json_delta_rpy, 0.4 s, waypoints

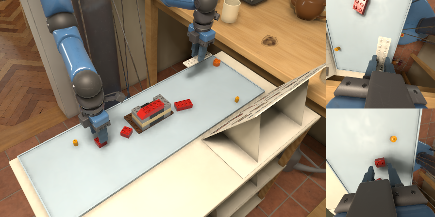R 417 -298 59, 0 1 -100, -100 -2 0, 40. L 371 180 131, 0 0 -100, -100 0 0, 25. Base. Camera 974 -502 804, -51 44 -74, 63 78 3

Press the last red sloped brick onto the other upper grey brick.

{"right": {"position": {"x": -0.2, "y": -0.9, "z": -5.6}, "rotation": {"roll": -0.5, "pitch": -0.2, "yaw": 0.0}}, "left": {"position": {"x": -0.2, "y": 0.2, "z": 0.0}, "rotation": {"roll": 0.0, "pitch": -0.1, "yaw": 0.0}, "grip": 0.20}, "base": {"forward": -0.1, "left": 0.0, "turn_left": 0.0}}
